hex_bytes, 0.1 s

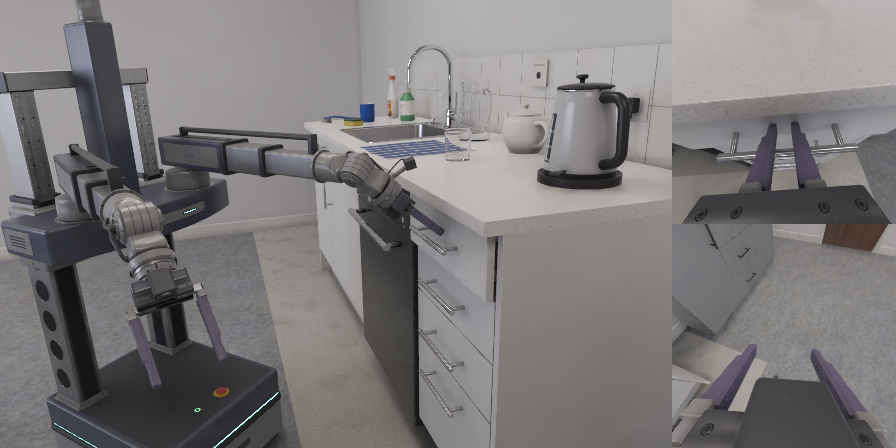R -225 382 620, 40 70 -59, -87 8 -49, 80. L 211 368 1133, 74 65 16, 22 0 -98, 20. Camera 428, -2 29 96, 100 6 0

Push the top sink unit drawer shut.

8008018008008008000008237FB829800800800C06
